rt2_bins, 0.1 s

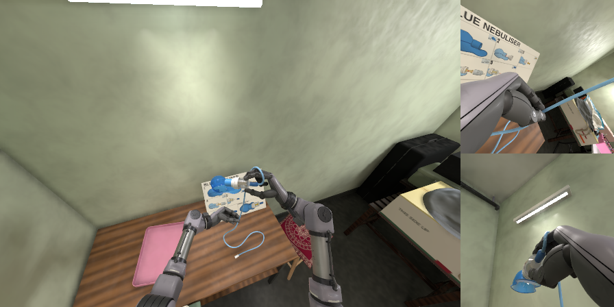R 592 -18 600, -3 99 -10, 57 10 82, 27, tips 14 29 124, 23 71 125, 5 71 126, -12 43 56, -28 40 51. L 631 14 285, -12 -98 -18, -97 7 25, 1, tips 15 -36 126, 21 -52 126, 5 -51 127, -11 -47 121, -28 -48 109. Base. Head 6 40. Camera 245 9 1028, 76 8 -64, 10 -99 0

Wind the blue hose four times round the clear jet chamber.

0 138 130 127 125 124 120 221 128 128 128 128 128 128 128 128 128 128 128 128 128 128 128 128 127 129 127 130 128 255 128 128 128 128 128 128 128 128 128 128 128 128 128 128 128 128 128 128 128 128
